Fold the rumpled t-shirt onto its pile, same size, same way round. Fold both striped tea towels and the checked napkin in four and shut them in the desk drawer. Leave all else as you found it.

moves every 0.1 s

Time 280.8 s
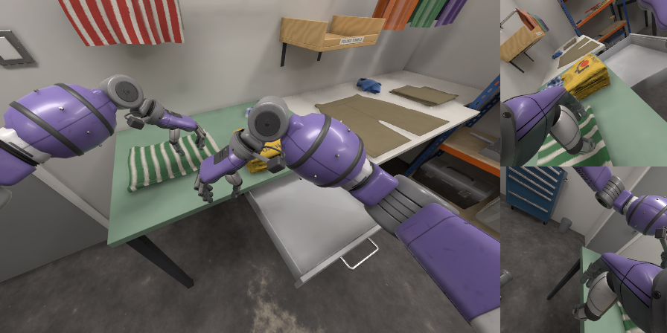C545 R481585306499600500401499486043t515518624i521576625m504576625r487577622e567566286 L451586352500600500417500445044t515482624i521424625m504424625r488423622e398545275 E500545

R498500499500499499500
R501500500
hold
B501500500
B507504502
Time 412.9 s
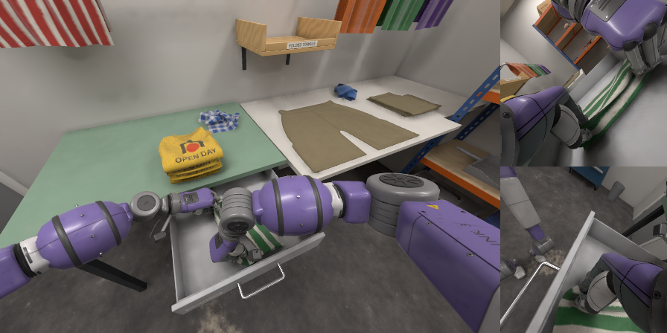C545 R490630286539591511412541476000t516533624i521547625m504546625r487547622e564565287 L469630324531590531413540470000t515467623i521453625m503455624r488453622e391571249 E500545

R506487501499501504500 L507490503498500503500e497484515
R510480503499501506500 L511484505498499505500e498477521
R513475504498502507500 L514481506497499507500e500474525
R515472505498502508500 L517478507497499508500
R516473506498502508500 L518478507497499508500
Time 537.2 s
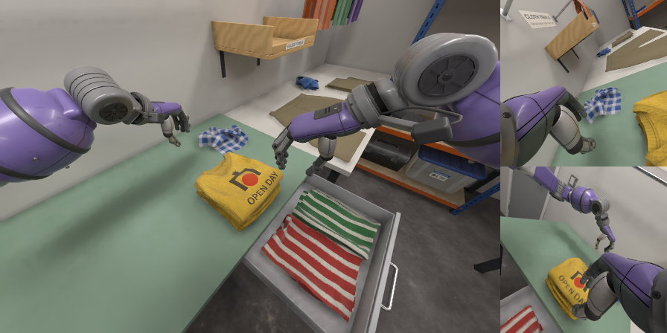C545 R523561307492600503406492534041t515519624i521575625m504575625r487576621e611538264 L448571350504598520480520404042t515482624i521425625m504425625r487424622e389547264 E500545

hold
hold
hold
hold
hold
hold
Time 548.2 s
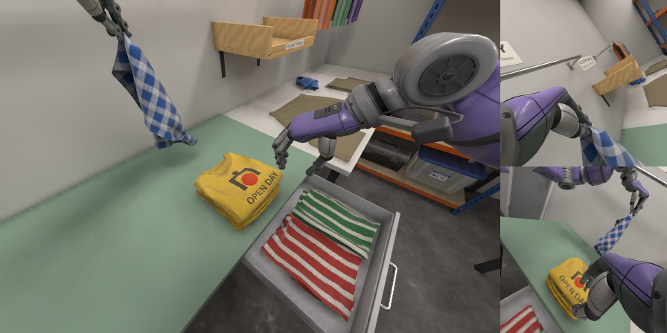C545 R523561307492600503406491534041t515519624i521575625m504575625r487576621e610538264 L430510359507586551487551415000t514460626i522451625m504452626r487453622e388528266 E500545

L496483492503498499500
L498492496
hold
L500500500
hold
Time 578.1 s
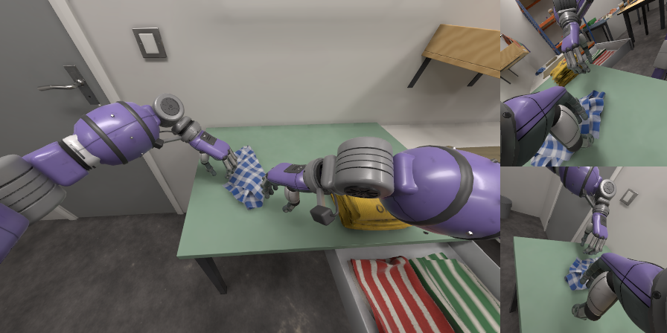C545 R516589305496600504431495573041t515519624i521575625m504575625r487576621e606554265 L475596335506600499402506517029t515475624i521431625m504430625r488429622e409551282 E500545

L504514498500511500500t500502500i500499500m500499500
L503514499500511500500m500499500
L502515499499508500500t500502501
L501515499499505500500
L500515500500503500500
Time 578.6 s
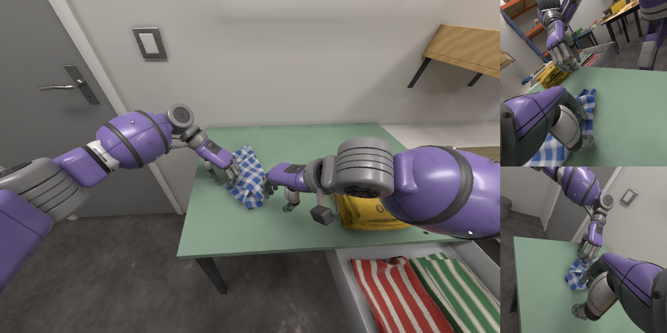C545 R516589305496600504431495573041t515519624i521575625m504575625r487576621e606554265 L477604334506600497406507533031t515476624i521431625m504430625r488429622e415554284 E500545

L500514500
L500512500
L500509500
hold
hold
L501502500t500497500i500502500m500502500r500503500
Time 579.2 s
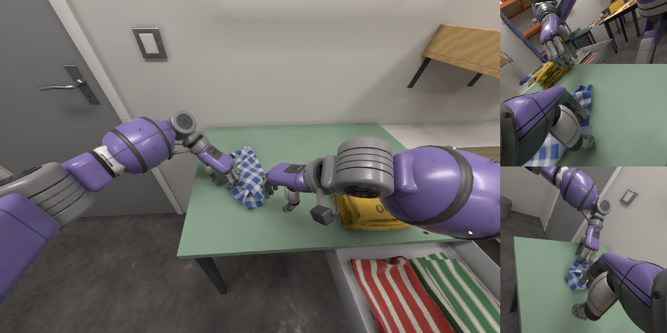C545 R516589305496600504431495573041t515519624i521575625m504575625r487576621e606554265 L477608334506600498406507533030t515476624i521431625m504430625r488429622e416556284 E500545

L502502500t500495500i500504500m500504500r500506500
L503502499m500504500
L504502499t499494500i500504500m500504500r500506500
L504502498t499495499i500504500m500504500r500506500
L504502498t499494499i500504500m500504500r500506500
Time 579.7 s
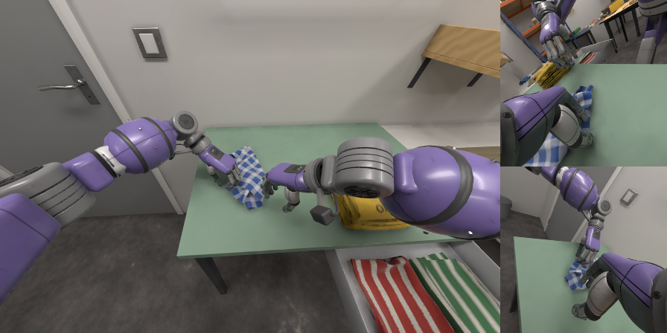C545 R516589305496600504431495573041t515519624i521575625m504575625r487576621e606554265 L478608333506600498406506533020t515471624i521437625m504436625r488438622e416557284 E500545

L503502499i500504500m500504500r500506500
L503501499t500496500i500504500m500504500r500506500
L503501499i500504500m500504500r500506500e499498500
L503501499t500496500i500504500m500504500r500506499e499498499
L503501499t500495500i500504500m500504500r500506499e500499500
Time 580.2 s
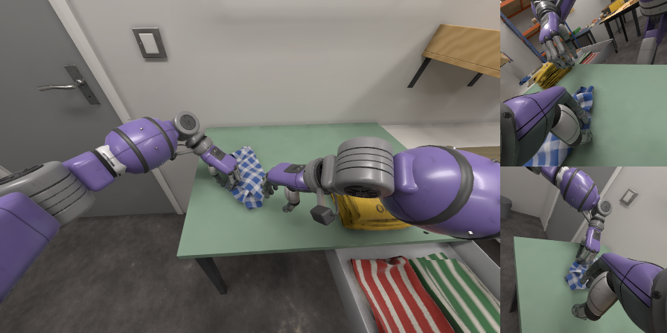C545 R516589305496600504431495573041t515519624i521575625m504575625r487576621e606554265 L480608333506600498406507533009t515467624i521443625m504442625r488447622e417556284 E500545

L503501499t500495500i500504500m500505500r500506500
Lt500495500i500505500m500505500
Lt500495500i500505500m500505500r500503500
Lt500494500i500505500m500505500
Lt500494500i500505499m500505500
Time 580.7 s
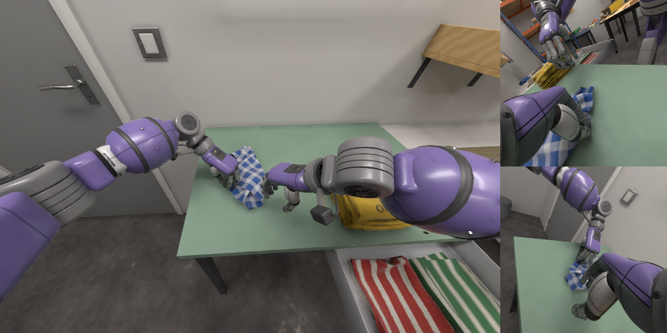C545 R516589305496600504431495573041t515519624i521575625m504575625r487576621e606554265 L480608333506600498406507533000t515461625i521449626m504450625r488453622e417556284 E500545

Lt500493500i500505499m500505500
Lt500493499
Li500501500m500501500
L499498499500499499500t502482493i499509496m500504497
L498494499500498499500t503470486i498517492m501508495
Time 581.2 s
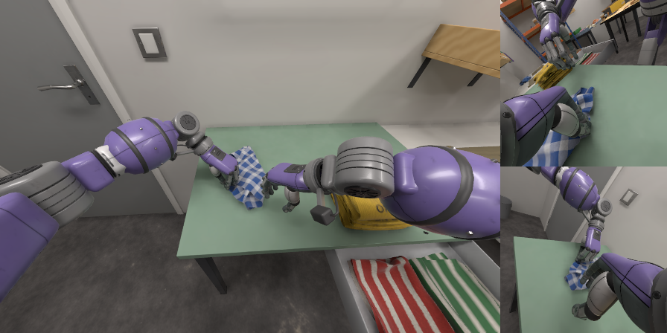C545 R516589305496600504431495573041t515519624i521575625m504575625r487576621e606554265 L480608333507600498406507533000t515458625i522450626m504452626r488453622e416556284 E500545

L496488500500496500500t505463480i497522489m501511493
L494484500500495500500m501511494
L494482500500495500500i498522489
L494482500500496500500t506467482
L494482500500496500500t502503501i499500500m501497500r500496500
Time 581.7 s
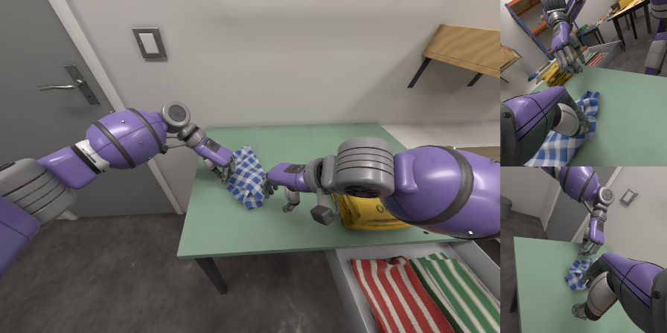C545 R516589305496600504431495573041t515519624i521575625m504575625r487576621e606554265 L477599333507600499403507525000t513454624i521450626m503453625r488453622e411553282 E500545

L494483499500495500500
L495486499500496500500r500497500
L497490500500497500500t501495498i500504499m500500499
L499495500t501494497m500501499
L500498500t501496498i500502499m500501500
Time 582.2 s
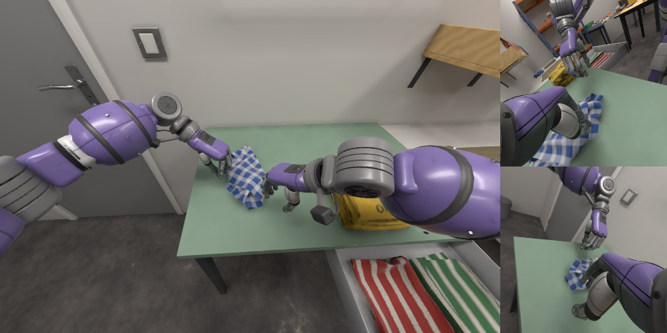C545 R516589305496600504431495573041t515519624i521575625m504575625r487576621e606554265 L475594332507600499402507520000t514457624i521449626m504450625r488449622e408551281 E500545

Lt501497499i500502499
hold
Lt501496499i500503499
hold
hold
Lt501497499i500502499
hold
hold
Li499503499
Lt500496498
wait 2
L501502500500502500500
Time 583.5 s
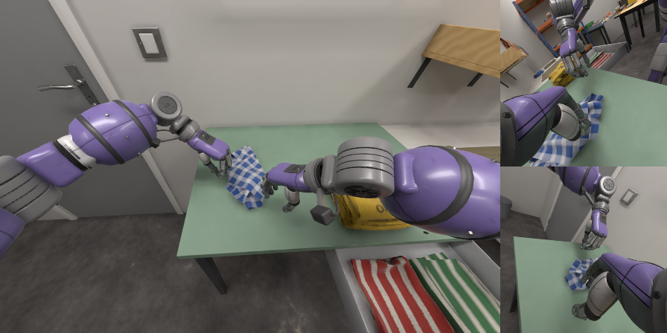C545 R516589305496600504431495573041t515519624i521575625m504575625r487576621e606554265 L475594332507600499402507520000t514457624i522448626m504450625r488449622e408551281 E500545

L502504501500504500500t501502500i500497500m500495500r500495501
L503506500500506500500t500515501i500485501m500489500r500489500
L504507500500508501500t500524501i501478501m500480501r500477501
L505507500500509501500t500522500i500483500m500485500r500482500
L505508501500509500500i500488499m500486500r500490499
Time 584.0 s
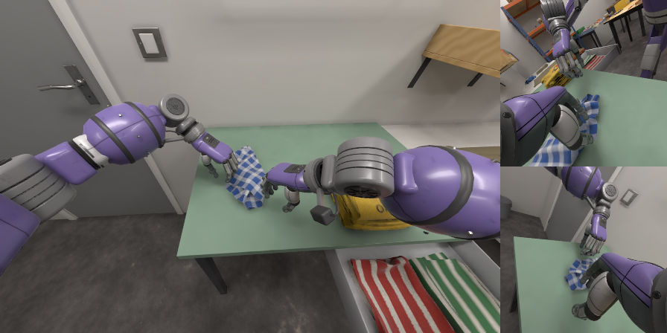C545 R516589305496600504431495573041t515519624i521575625m504575625r487576621e606554265 L477597332506600498405506531031t514477625i522430626m504433626r487430623e412552283 E500545

L505508501500509500500m500492500r500495499e512499507
L504508500500509501500t501501500i499497499
L504508500500509501500m500498500r500497500
L505509500500509501500
L504507500500507501500
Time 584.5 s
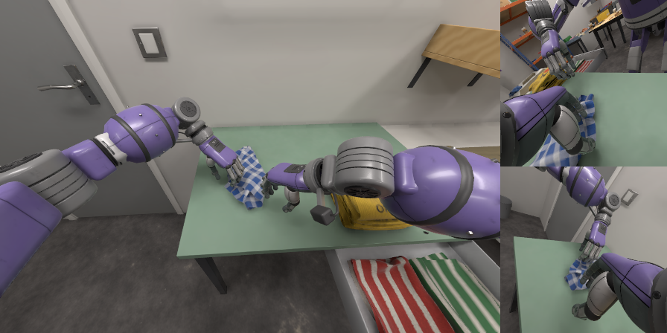C545 R516589305496600504431495573041t515519624i521575625m504575625r487576621e606554265 L479601333505600497412506547042t515482624i521425625m504425626r487425621e419552287 E500545

L503504501501505500500
L501502501
L501501500500501500500
L500500500
hold
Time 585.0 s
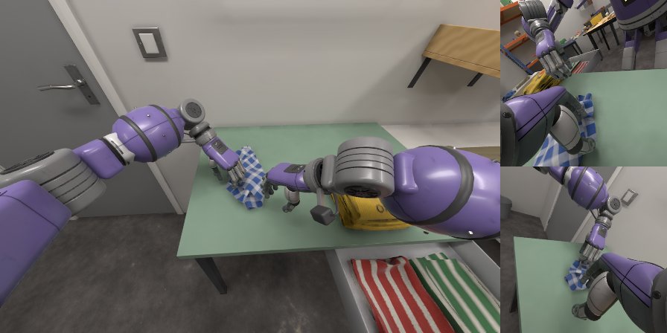C545 R516589305496600504431495573041t515519624i521575625m504575625r487576621e606554265 L480602333505600497414505551042t515482624i521425625m504425626r487425621e421552288 E500545

L500501500
L500504500
L500508500
L500511500
L500511500
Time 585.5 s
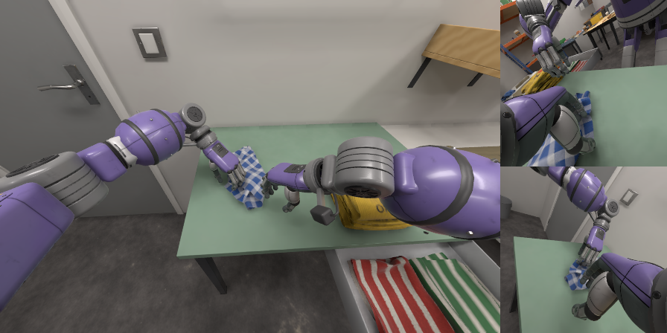C545 R516589305496600504431495573041t515519624i521575625m504575625r487576621e606554265 L480605333505600497414505551042t515482624i521425625m504425626r487425621e422554288 E500545

L500510500
L500510500
hold
L499503500
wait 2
L501503499t500498501i500502501m500503500r500503500
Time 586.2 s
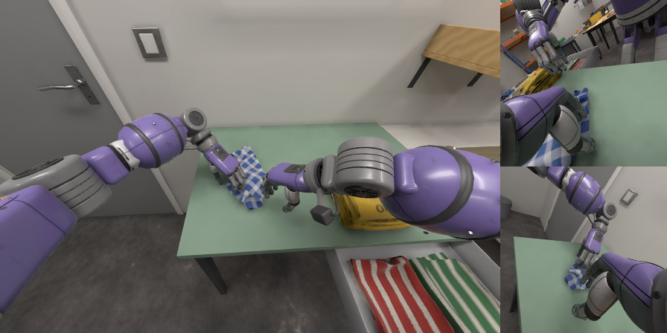C545 R516589305496600504431495573041t515519624i521575625m504575625r487576621e606554265 L480608333504600498414505551041t515481624i521425625m504425625r487425621e423555288 E500545

L502503499t500496501i500504501m500505500r500505500
L502503498499500499500t500495500i500504500m500505500
L502503498t500494500i500506500m500505500r500505500
L503504498t500493500i500506500m500505500r500505500
L504503497499500499500i500505500m500505500r500505500
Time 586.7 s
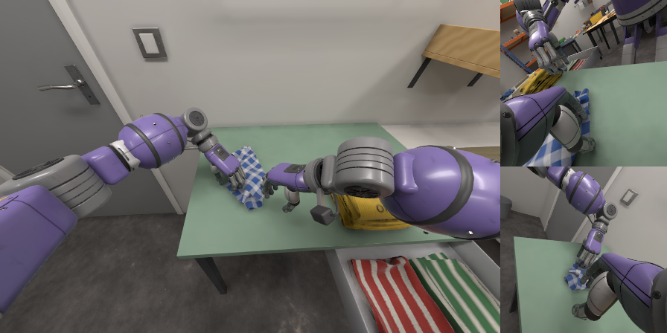C545 R516589305496600504431495573041t515519624i521575625m504575625r487576621e606554265 L481608333505600497414505551034t515481625i521431626m504432625r487432621e423555287 E500545

L504504497499500498500t500493500i500506500m500505500r500505500
L503504498t500491499i500506500m500505500r500505500
L503504498499500498500t500490499i500506500m500505500r500505500
L504504497498500498500t500490499i500507500m500505500r500505500
Li500506500m500506500r500505500
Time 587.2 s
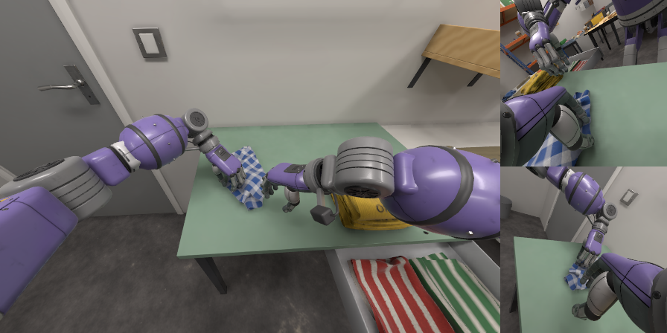C545 R516589305496600504431495573041t515519624i521575625m504575625r487576621e606554265 L482608332506600497414507550020t515475625i521440626m504440626r487439621e423556287 E500545

L503504497498500498500t500492500i500507500m500506500r500505500
L503504497498500497500i500507500m500506500r500505500
L503504498498500497500t500492499i500507499m500506499r500505500
L503505498t501490499i500507498m500506500r500505500
L503505498499501498500t500490499m500506500r500505500
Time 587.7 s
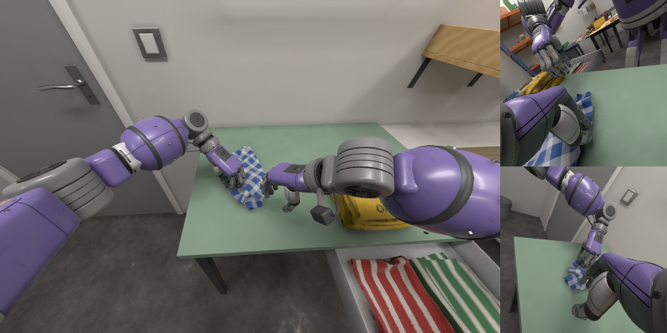C545 R516589305496600504431495573041t515519624i521575625m504575625r487576621e606554265 L483608331509599495414511550004t515469625i521450625m504449625r487447622e423557287 E500545

Li500503499r500505500
L501505498499500499500t500495499i500501500m500501500r500505500
Lt502481494i499509497m501505497
Lt504468487i498517493m501509495
Lt505461481i497522489m501512493
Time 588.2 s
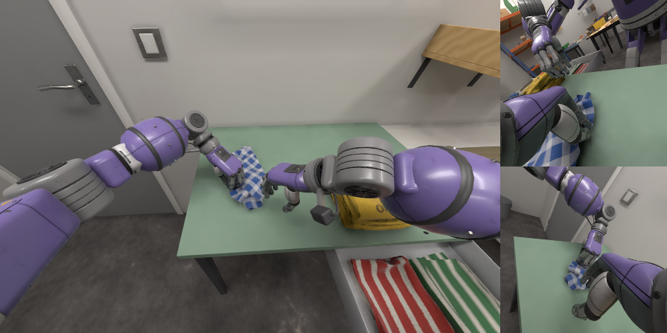C545 R516589305496600504431495573041t515519624i521575625m504575625r487576621e606554265 L484608331510599494414512550000t514464625i521451625m504454625r487453622e423557287 E500545

Lm501509495
L501504500
L501503499
L500500500t506463482m501510495
L499496500500499500500
